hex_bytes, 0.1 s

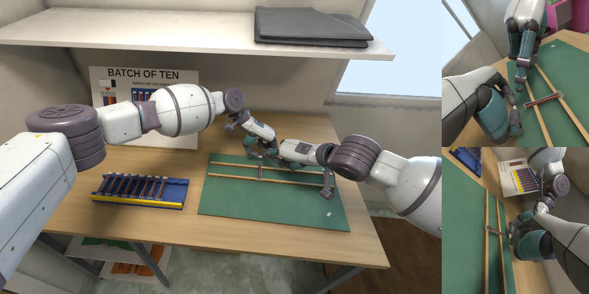R 225 557 468, 11 91 41, -78 -18 59, 0, tips 44 96 117, 40 136 150, 8 49 80. L 151 606 540, 6 99 -13, -100 6 3, 3, tips 24 -40 133, 27 -72 136, 9 -56 79. Base. Head 0 46. Camera 630, 0 72 70, 100 0 0

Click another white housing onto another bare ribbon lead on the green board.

83B7EA835800800800FFF80080080080080080080080080080A8048058037F07E5FFF800800800800800800800800800800800800800800
